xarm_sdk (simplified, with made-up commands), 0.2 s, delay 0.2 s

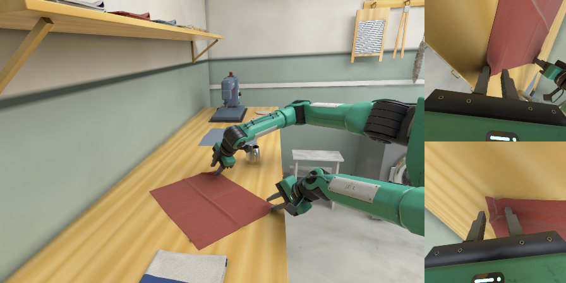R 399 -754 30, 12 -55 -83, 8 83 -55, 36. L 384 -419 25, 12 -76 -64, 11 -63 77, 22. Camera 928 113 522, -48 -81 -34, -85 53 -5
right.set_servo_cartesian([398.9, -754.4, 30.3, -146.6, 8.5, -180.0])
right.set_gripper_position(280)
left.set_servo_cartesian([384.3, -419.2, 25.4, 129.9, 0.5, 9.4])
left.set_gripper_position(172)

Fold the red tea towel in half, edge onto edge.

right.set_servo_cartesian([399.0, -769.9, 53.2, -147.2, 7.6, -177.0])
left.set_servo_cartesian([380.6, -398.0, 39.4, 130.1, 1.6, 10.4])
